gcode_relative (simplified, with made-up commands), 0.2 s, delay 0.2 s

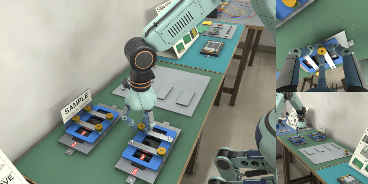R 395 324 57, 0 -1 -100, -84 -54 0, 31, tips 0 -23 146, 21 12 147, -20 11 146. Base. Camera 137 805 554, 40 -73 -56, -88 -47 -2

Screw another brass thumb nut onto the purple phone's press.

G91 G1 X0.3 Y0.0 Z-1.1 A0.0 B0.0 C-0.9 S19.6
M100 (thumb) 0.0 1.8 -0.7
M100 (index) -0.9 -1.3 0.1
